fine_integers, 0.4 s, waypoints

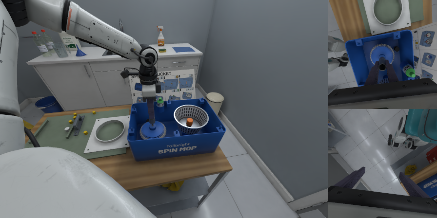R 301 -300 321, 0 0 -100, 0 100 0, 128. L 445 325 192, 0 0 -100, 77 64 0, 24. Base. Head 34 40. Camera 140 48 567, 63 43 -65, 56 -83 0
30081,-30011,32140,-3,-31409,29,12800,44500,32521,19244,13366,28427,-4,2432,0,0,0,5990,7012

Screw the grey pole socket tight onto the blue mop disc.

30077,-30014,32138,-2,-31410,30,12800,44447,32600,18571,13372,28424,0,1844,-1,0,2,5984,7013
